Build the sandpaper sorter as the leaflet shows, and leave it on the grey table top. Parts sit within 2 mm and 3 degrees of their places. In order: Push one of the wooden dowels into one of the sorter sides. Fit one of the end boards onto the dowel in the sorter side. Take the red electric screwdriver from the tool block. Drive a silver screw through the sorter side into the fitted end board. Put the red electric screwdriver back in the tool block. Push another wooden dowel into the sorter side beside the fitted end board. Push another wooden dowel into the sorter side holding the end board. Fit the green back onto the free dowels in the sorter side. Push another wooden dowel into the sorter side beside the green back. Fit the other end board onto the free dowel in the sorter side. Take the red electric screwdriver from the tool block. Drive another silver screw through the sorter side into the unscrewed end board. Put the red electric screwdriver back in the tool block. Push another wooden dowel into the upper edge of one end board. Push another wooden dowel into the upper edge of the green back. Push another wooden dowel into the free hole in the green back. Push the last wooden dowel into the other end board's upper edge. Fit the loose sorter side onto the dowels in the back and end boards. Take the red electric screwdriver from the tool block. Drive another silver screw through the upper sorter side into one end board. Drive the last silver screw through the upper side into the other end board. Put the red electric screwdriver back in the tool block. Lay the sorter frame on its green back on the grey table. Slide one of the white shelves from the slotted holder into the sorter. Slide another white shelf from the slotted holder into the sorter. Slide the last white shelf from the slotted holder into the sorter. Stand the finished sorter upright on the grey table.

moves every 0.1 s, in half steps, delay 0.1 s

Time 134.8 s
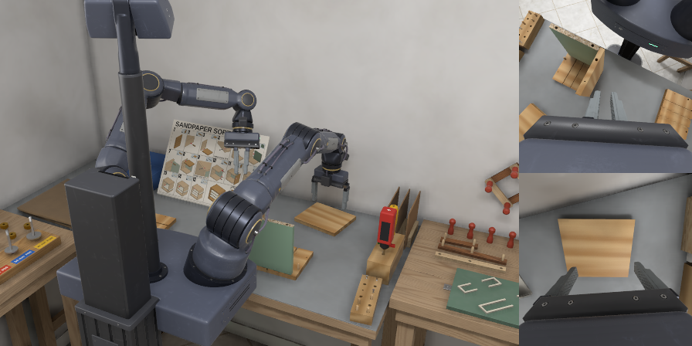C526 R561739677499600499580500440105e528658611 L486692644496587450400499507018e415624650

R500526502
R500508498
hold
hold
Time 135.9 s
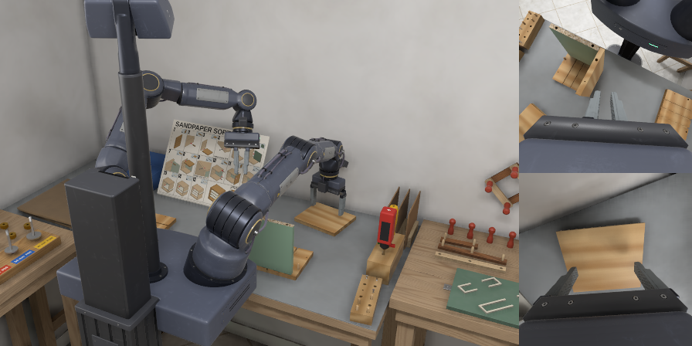C526 R561744679500600500578500437105e528661612 L486692644496587450400499507018e415624650

R494516499
R492534499
R492538499
R496528498
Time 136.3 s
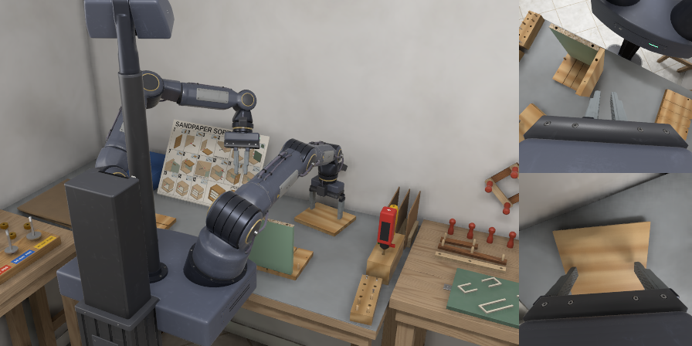C526 R560750679500600499578500437105e528665612 L486692644496587450400499507018e415624650

R498524496
R500520496
R500520496
R497520494
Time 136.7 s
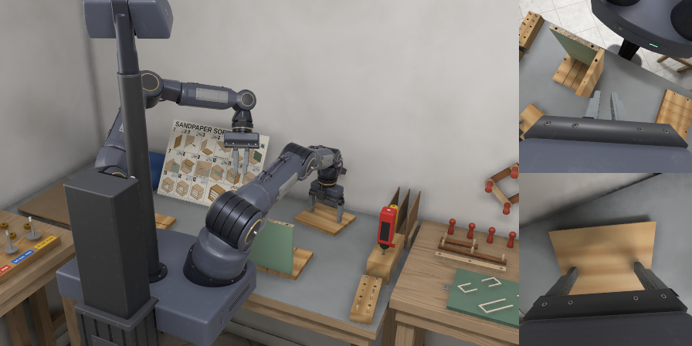C526 R560752679500600500578500437105e528667613 L486692644496587451400499507018e415624650

R486520479498496500500
R471520464498492500500
R460520449498490502500
R455518446498488502500
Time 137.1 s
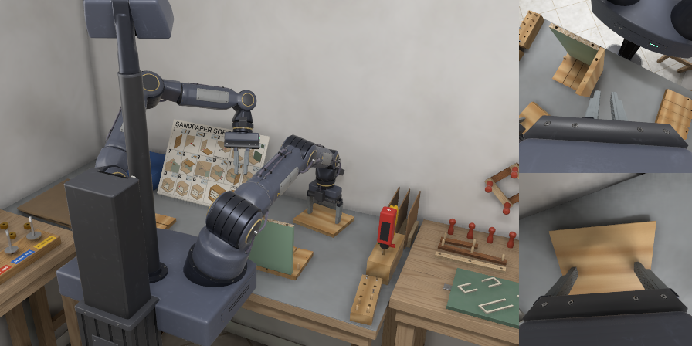C526 R557752675501600501580500441105e528656611 L486692644496587450400499507018e415624650

R455518446496488502500
R457518445496490502500
R457518445496490502500
R457516443496488502500
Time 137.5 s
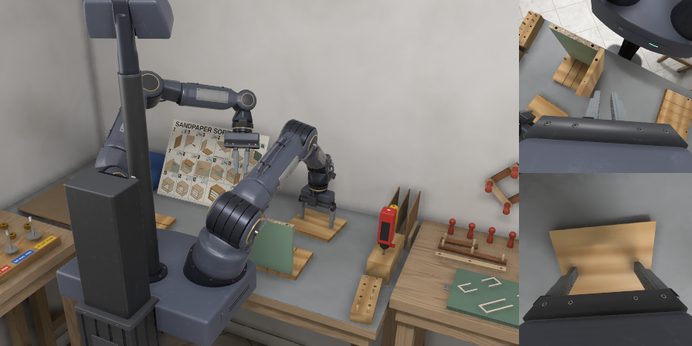C526 R549752666500600501585500447105e528644607 L486692644496587450400499507018e415624650

R459516445498488502500
R459516447498490502500
R460516449496490502500
R464514455496490502500
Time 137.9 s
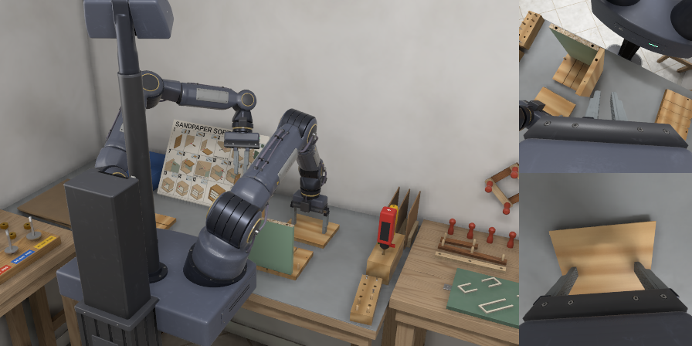C526 R542752657500600501589500454105e526636604 L486692644496587450400499507018e415624650

R477514468
hold
hold
hold
R495492492 L519524512502484500540
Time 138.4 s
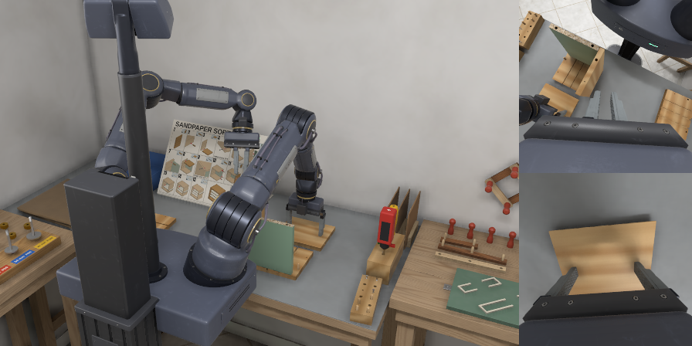C526 R540752654500600501590500456105e526635603 L486692644496587450400499507018e415624650

R499470494 L540552527504466498540
R520442494 L555572535506448497540
R540428480500500500460 L564582543504432496540
R569434464500502500460 L570590546499422494540
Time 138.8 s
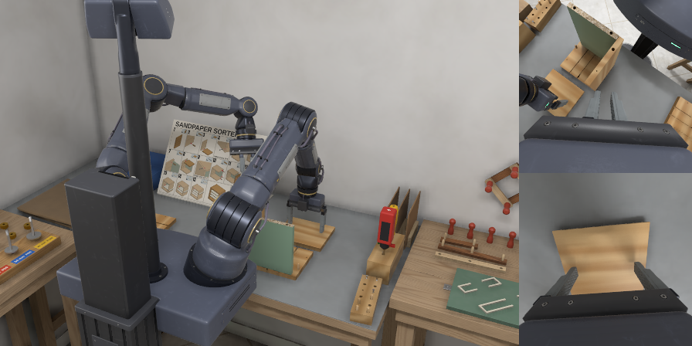C526 R543744653500600500590500456105e527628598 L495704650511588454402500478027e418630653

R588454454500502500460 L570592546497418490540
R592482454500500500460 L568592546491418489540
R579508459500500500460 L562590545487424489527
R550528474500500500460 L554592540487434489500
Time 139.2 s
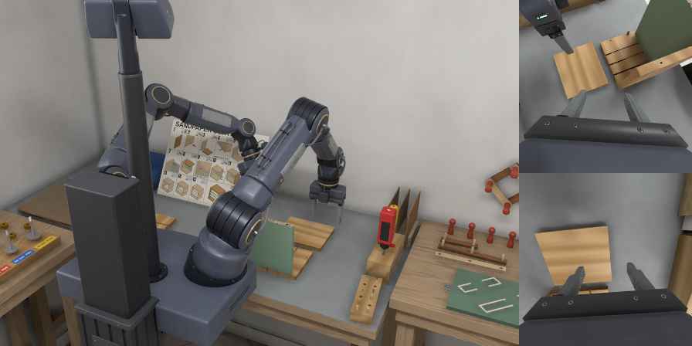C526 R561736644500600500590500456064e536627590 L510724660540584464431503428084e421640657

R519536488500500498469 L541584529489452489500
R502526496500500498500 L522568518493472493500
L507548507498488496500
L500526500
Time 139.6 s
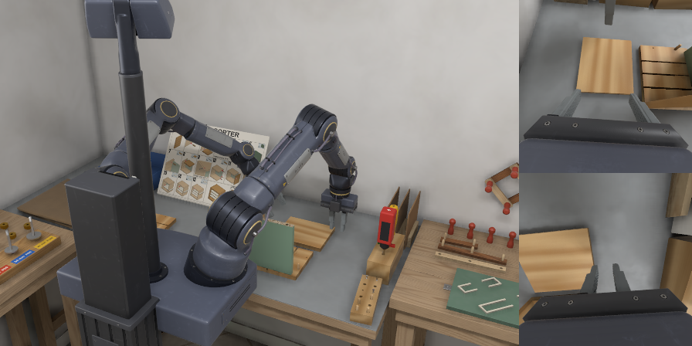C526 R566742642500600500590500456026e538630591 L518741666555579473456500410090e423651660

hold
hold
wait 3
R498500500
hold
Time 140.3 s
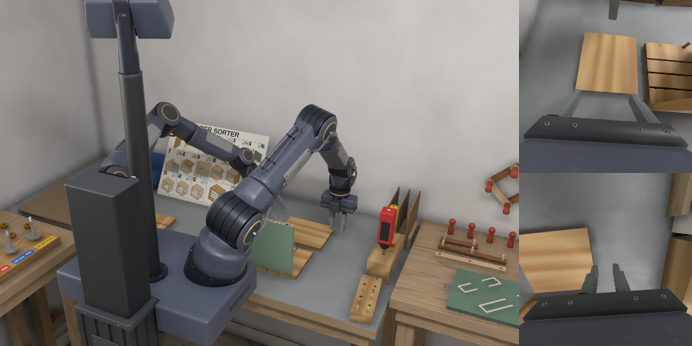C526 R565742642500600500590500456026e538630591 L518742666555579473456500410090e424652660

R498498500
hold
hold
R498506496 L499506494
R496516496 L499516492
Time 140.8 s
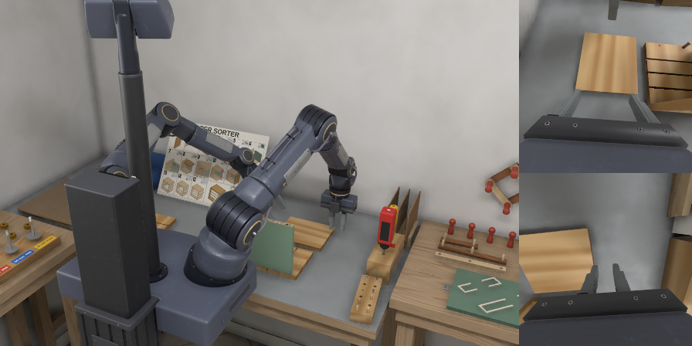C526 R565744642500600500590500456026e538631591 L518743665555579473456500410090e424652660

R496530496 L499530492
R498540496 L498540498
R500542498 L498542498
R498536500 L500536498
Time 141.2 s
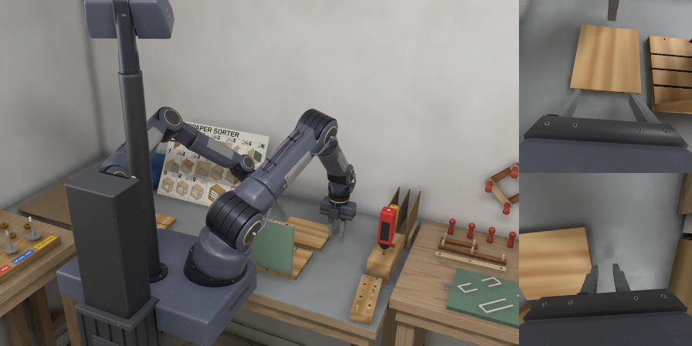C526 R565751641500600500590500456026e539636593 L518751665555579473456500410090e425658661

R490520503 L504520496
R486504505 L506506496
R482498506
R484496505
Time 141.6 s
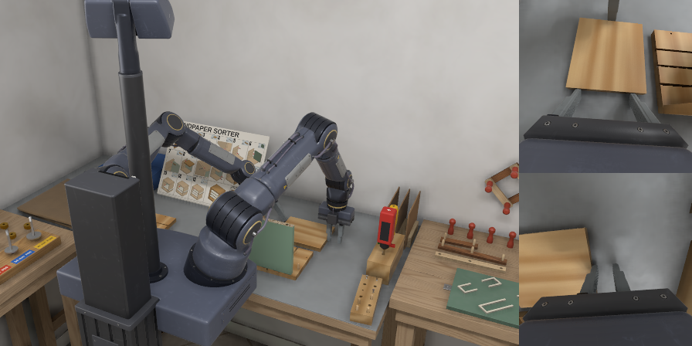C526 R564754642500600500590500456025e539637595 L519754664555579473456500410090e426660661

R484490505
R486480503 L502496496
R486464505 L501496494
R485450507 L501496494
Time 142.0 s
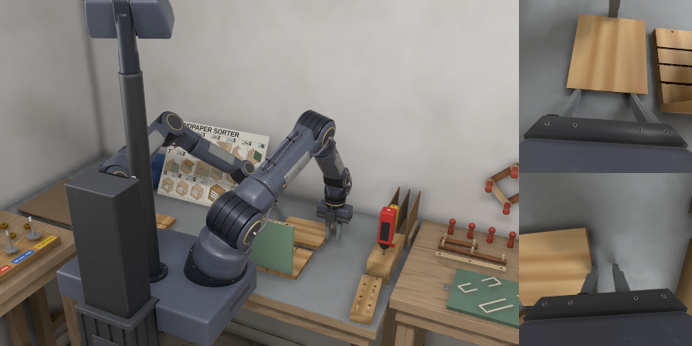C526 R563750642501600499590499455025e537635594 L518754665554580474456500410090e426660661

R479438510 L500496496
R471432513
R463430515 L502496496498500498500
R456428520
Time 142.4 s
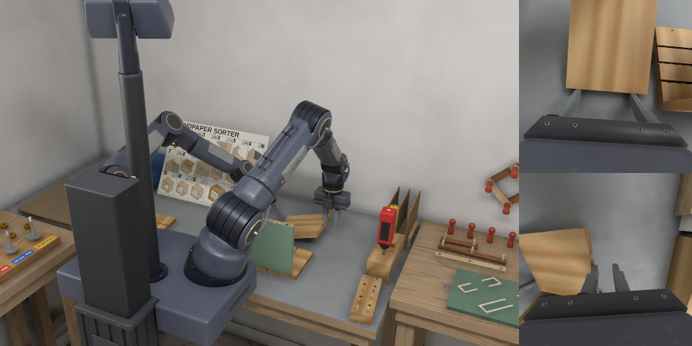C526 R559737644501600499589499455025e533626591 L517754665554580474456500410090e425660661

R450434524 L503494494
R444440527 L503496494
R438446529 L501498494
R434452530 L499500494
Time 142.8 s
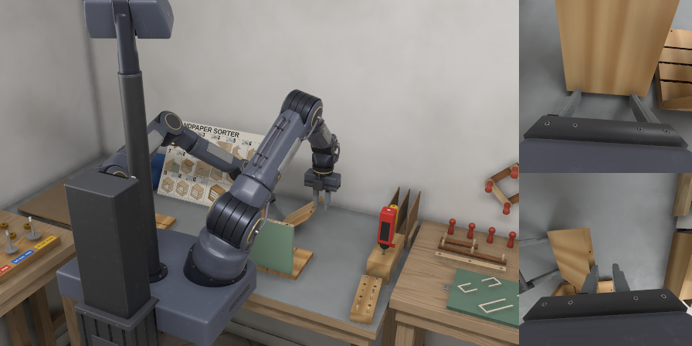C526 R549723649501600499590499456025e526618590 L517753666555579474457500410090e425660661

R432462532 L499500494
R430470532 L498500496
R434478532 L492498499
R446488525 L486498501
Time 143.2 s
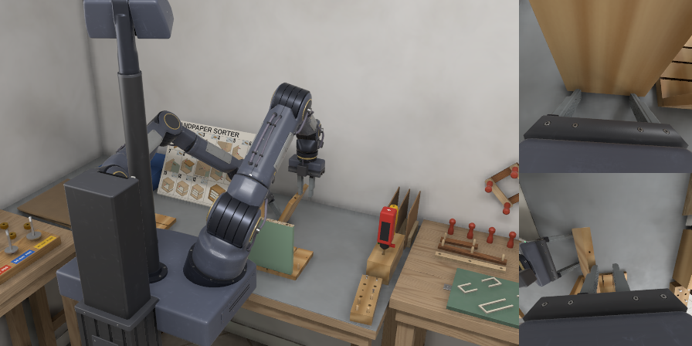C526 R535715656500600500590500455026e520615591 L515754666555579473457500410090e424660662

R467498515 L488498503
hold
R496504498
hold
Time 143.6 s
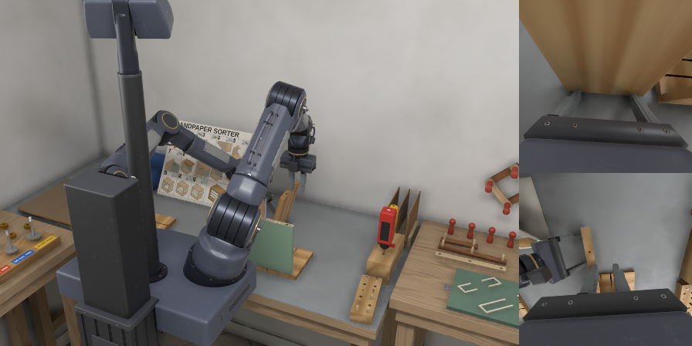C526 R532714658500600500590500455026e518615592 L514753667555579473456500410090e422660662

R498500498
R504482496
R507460493
R509446491
R511444491
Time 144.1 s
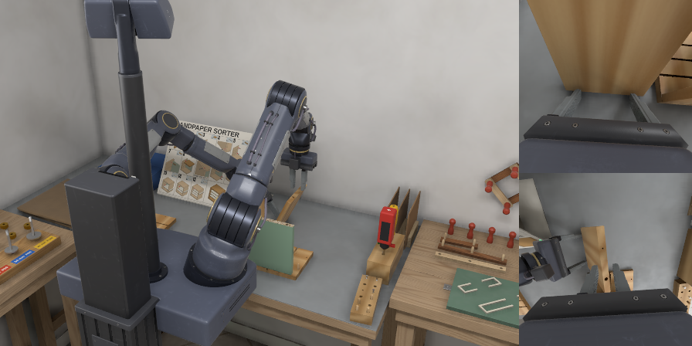C526 R533709657500600500590500456026e518612589 L514754667555579473456500410090e422660662

R511446493
R511444493 L498500500
R511444493
R511446493
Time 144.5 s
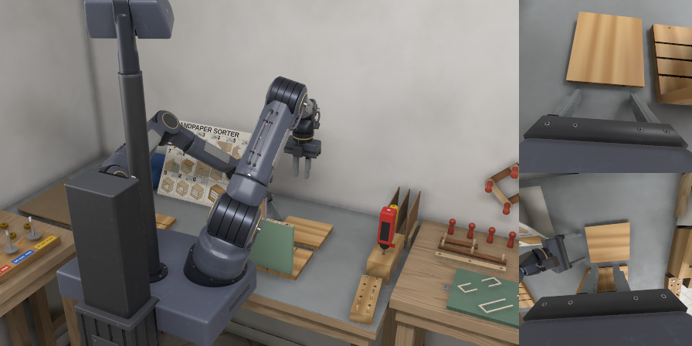C526 R536696656500600500590500456026e518609585 L514754667555579473456500410090e422660662

R509446493
R509446491
R511446491
R513448491
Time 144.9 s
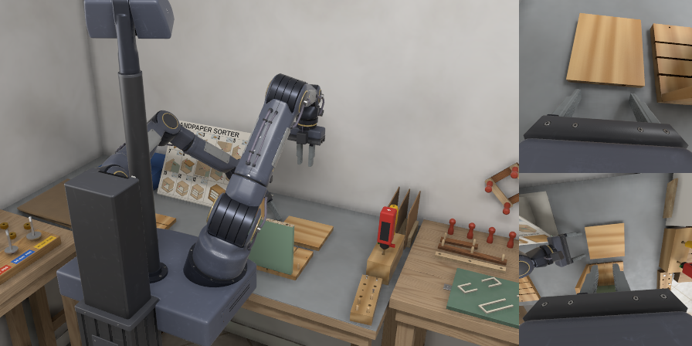C526 R539684655500600500590500456026e517606581 L514754667555579473456500410090e422660662

R513456491
R513468491
R515474491
R517476490
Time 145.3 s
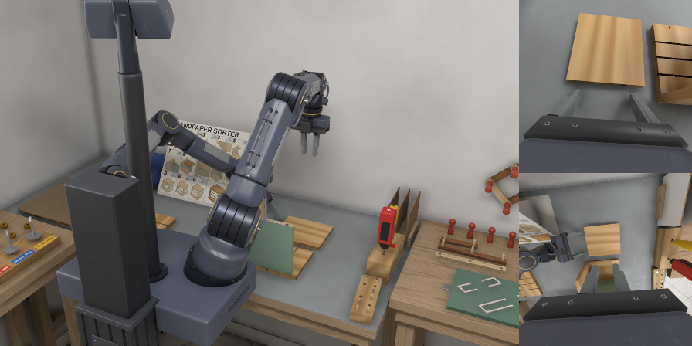C526 R542677653500600500590500456026e518605579 L514754667555579473456500410090e422660662

R517478489
R515480491
R507488493
R502498496
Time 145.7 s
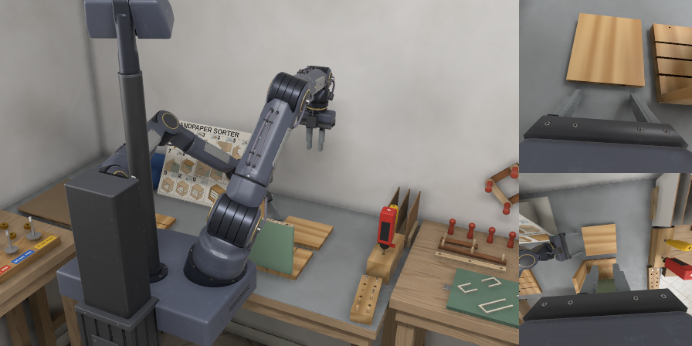C526 R546673651500600500590500456026e519605578 L514754667555579473456500410090e422660662

R498520498
R498538498
R498548498
R500550498 L500494498
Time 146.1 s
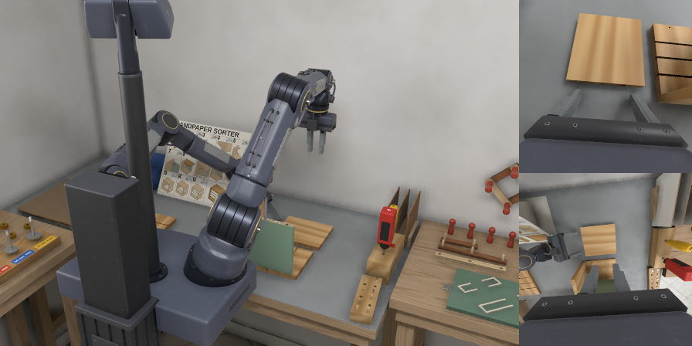C526 R546679651500600500590500456026e519606579 L514754667555579473456500410090e422660662

R498552498 L507476493
R498550496 L511456491500498500500
R498548496 L488446503497490508500
R498550498 L458446520492476519460
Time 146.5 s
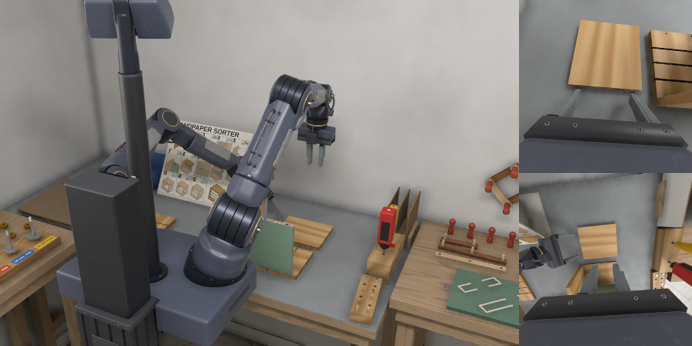C526 R546690651500600500590500456026e521608581 L515748666555579473458499409090e422653661

R498550498 L432436532484460529460
R498550498 L423424535481446538460
R498550498 L442404525482434544460
R498548498 L476392506482426548460
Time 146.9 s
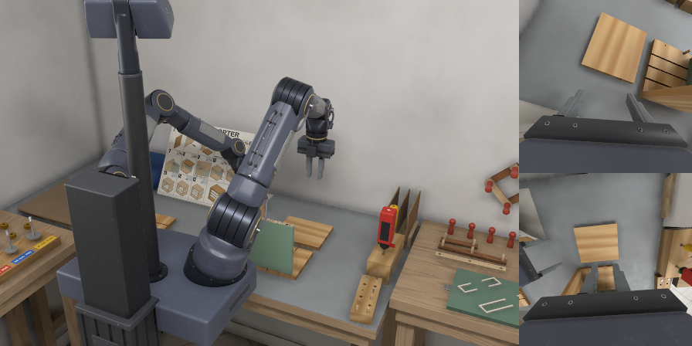C526 R546701651500600500590500456026e522611584 L501733673543588480492482402064e421632652

R500544498 L519396486486422545473
R503538494 L550406472492418543500
R520512476 L575426459498418542500
R542480454500500500538 L588450452501422538500
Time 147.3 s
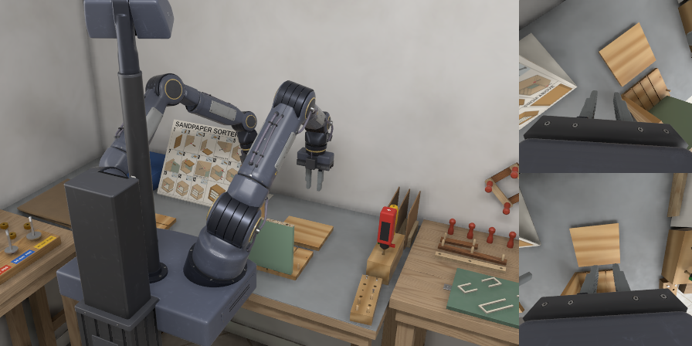C526 R547710649500600500590500456026e524613585 L509711669517598492560483422030e440621633

R559464437 L594474450505432530500
R564462426 L590494454506444524500
R570460422 L565514466505460516500
R575460417 L534530479505478508500
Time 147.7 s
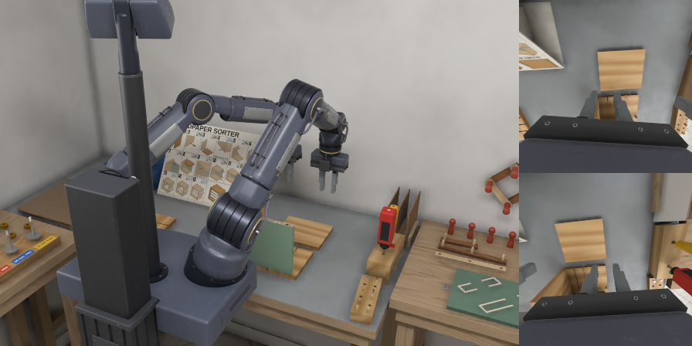C526 R559703637500600500590500456040e528608573 L527708660501600499587498451030e460636621

R575460415 L511524493
R573462417
R575464415 L498500500500500498500
R577466415
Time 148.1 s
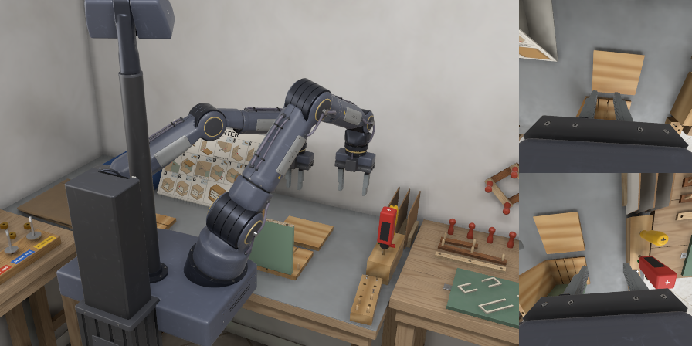C526 R577695619500600500590500456064e531605562 L530712658499600500590501457030e462639621

R577474417
R575484417
R549506442
R525524468
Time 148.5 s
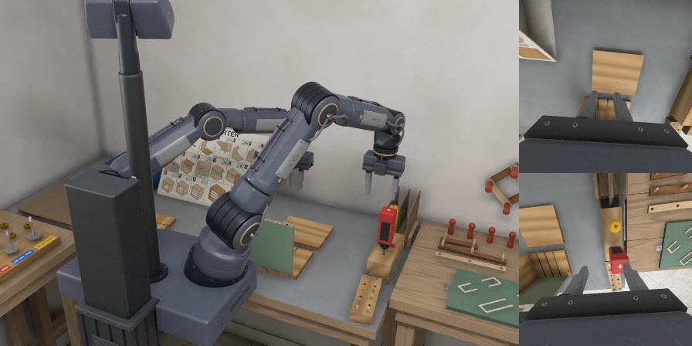C526 R594692600499600500590500455064e535606556 L530712658500600500590500457030e462639621

R507524489
hold
R496500498
hold
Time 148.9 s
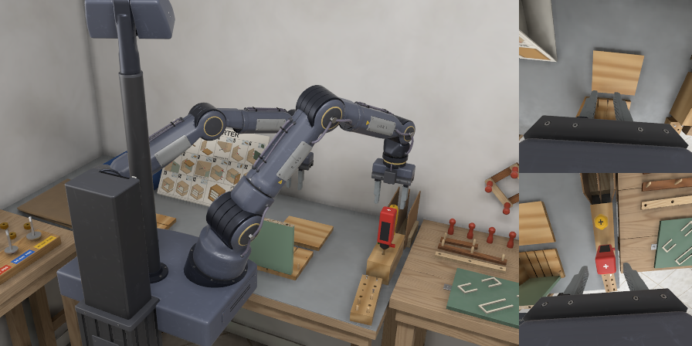C526 R595695599500600500590500456064e536607557 L530712658500600500590500457030e462639621

hold
hold
R475488532500500500462 L486512505497520492540
R451480566 L475528512494546482540
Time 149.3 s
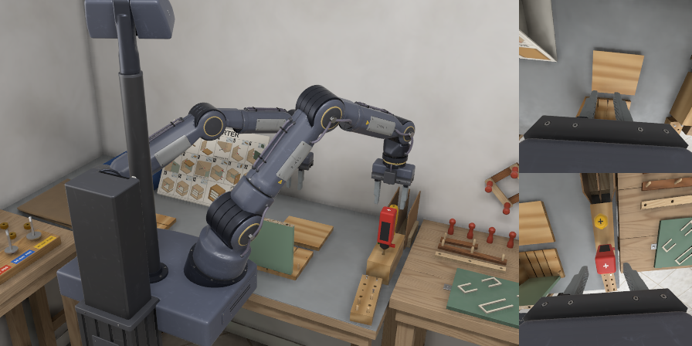C526 R594695601500600500589500455064e535607557 L530713659502600500588498452030e461637622

R432484594 L465538517493568470540
R424496603 L465542515495584462540
R425518605 L469542513500590458540
R426542601 L471540513506590453540
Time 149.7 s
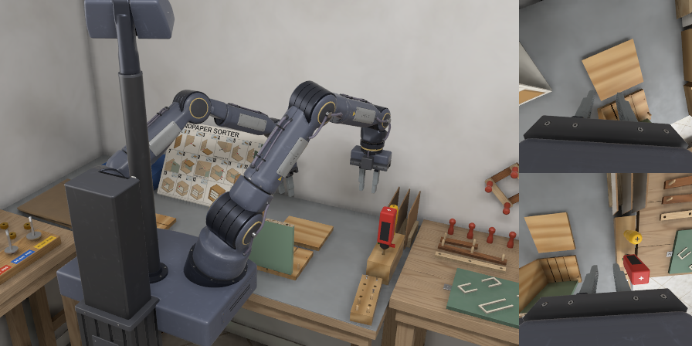C526 R577696626500600499590500455026e532608567 L522723663527595487535478409061e447631635

R435570588 L473540512514588451536
R446592571 L473542512518584448500
R458612554 L475550510524580448500
R471624537 L479554510524568452500
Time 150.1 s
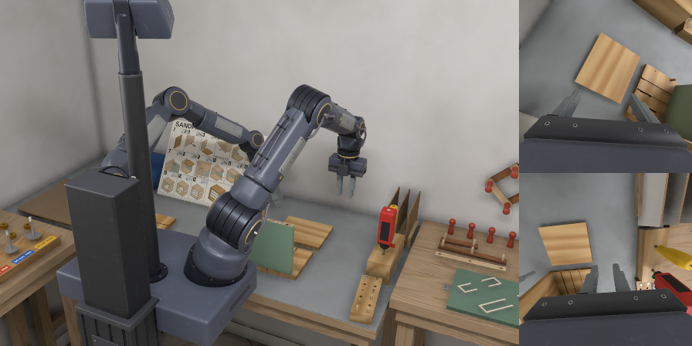C526 R567714639500600499590500455026e532616581 L517732665548585477476488404090e428640654

R482624520 L486554503517542468500
R491618509 L494548501509520485500
R496594502 L498530496
R500560498
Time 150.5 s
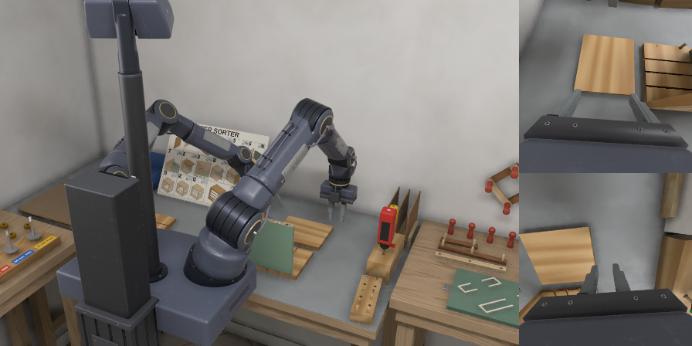C526 R565740643499600499590500455026e536628591 L516742666555579473456500410090e422651661

R498530498
hold
hold
hold
hold
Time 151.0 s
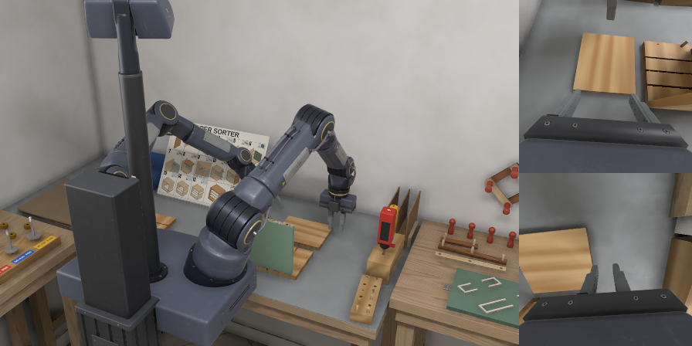C526 R565743643500600499590500456026e536631592 L516742666555579473457500410090e422651661

R496504498 L502508500
R494514499 L504520502
R494530499 L504532500
R496540498 L500540498
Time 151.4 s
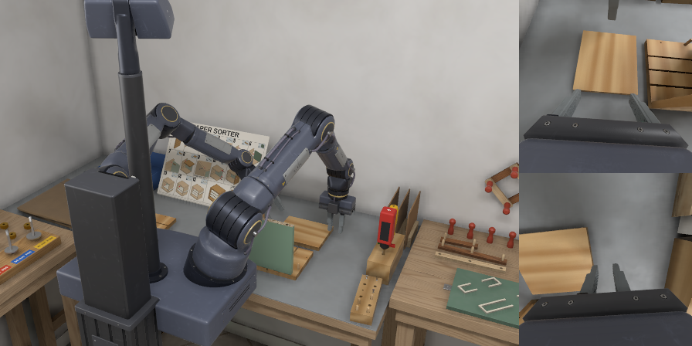C526 R564746643500600500590500456026e537633593 L517746666555579473457500410090e423655661

R498542498 L498542498
R498534498 L498534500
R492520501 L502520498
R486506505 L506506496
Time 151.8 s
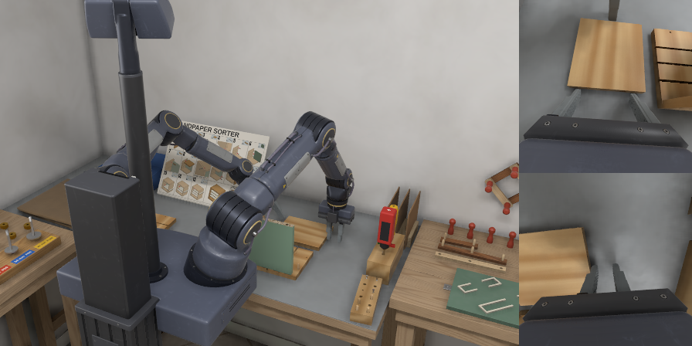C526 R564754643500600499590500455026e538637596 L517754666555579473457500410090e425660662

R483498508
R484496505
R486488505
R488478505
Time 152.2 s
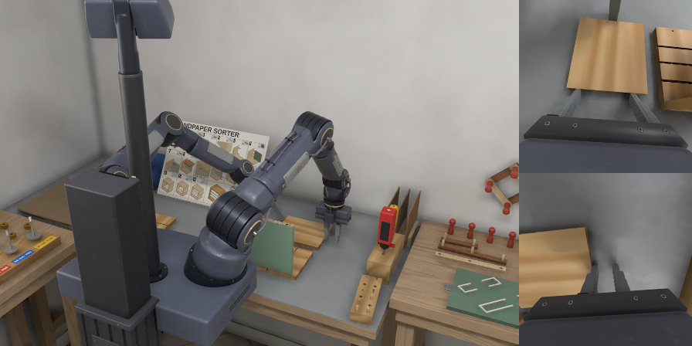C526 R562753643500600499590499455025e536637597 L517754666555579474457500410090e425660661

R486464505 L501496494
R484452505 L500496496
R479438510502498502500 L500496496
R473432512
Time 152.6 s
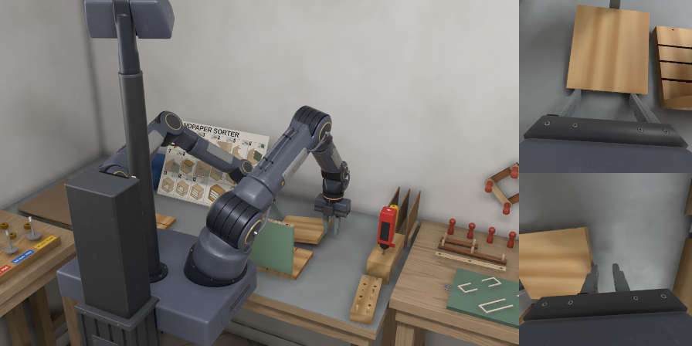C526 R560744644501600499590499456025e534630594 L516754666555580474457500410090e425660662

R463428515 L502496496
R455430518
R450434522 L501494494
R444438527 L501496494
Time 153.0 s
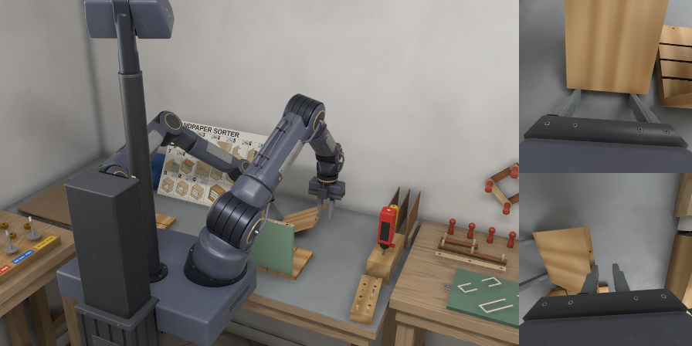C526 R553729648501600500590499456025e528621591 L516754667555580474457500410090e424660662

R440446527 L500500496
R436452530 L500500496
R430460532 L500498496
R429468534 L498498496
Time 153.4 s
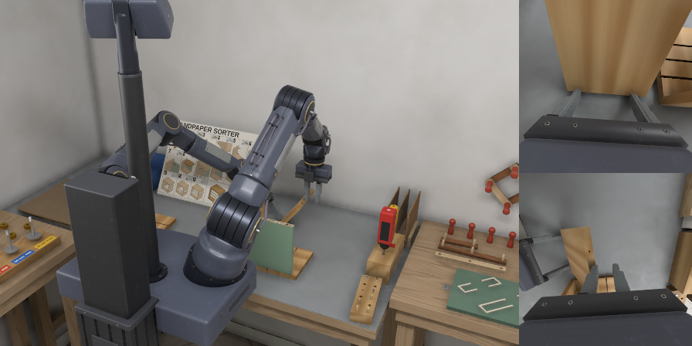C526 R542718653500600500590500456025e521616591 L515754667555579474457500410090e423660662

R434478532 L492498499
R448488525 L486498503
R469496515 L488498505
R486502505
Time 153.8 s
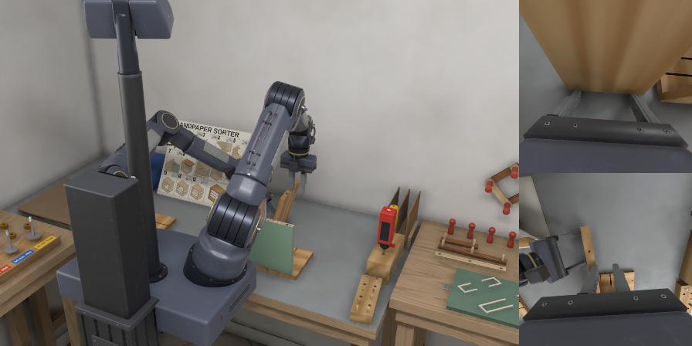C526 R531714659500600500590500456026e516615593 L513754668555579473457500410090e421660663

hold
hold
R482502506
R467500515
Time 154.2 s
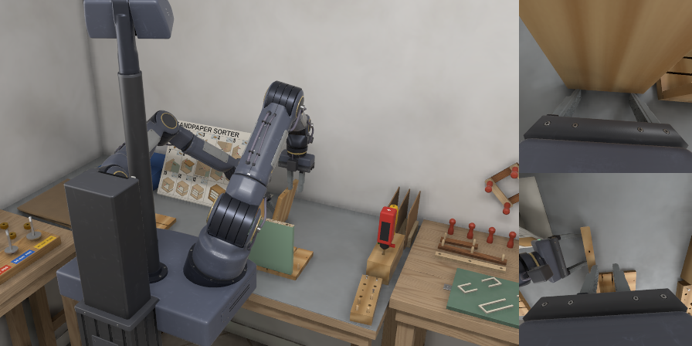C526 R529713660499600500590501456026e516615593 L513754668555579473457500410090e421660663

R463502515
R471504513 L496494500
R477504510 L488474503
R481506508 L479452508498498500500
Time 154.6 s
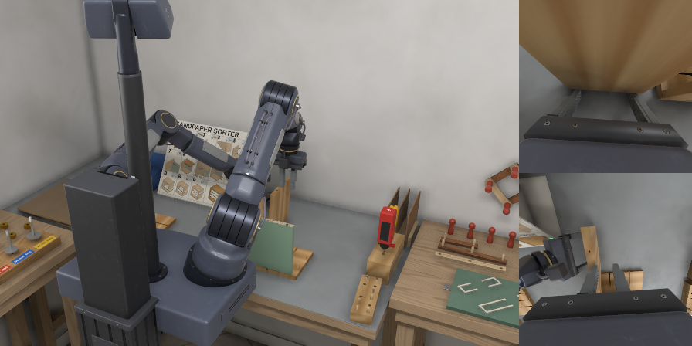C526 R523713663499600500590501456026e513615595 L511750669555579474457500410090e420658663

R488506505 L461434515495490506500
R496504500 L446424525491478517460
R500494498 L432414532486462529460
R504480496 L423404535481448538460
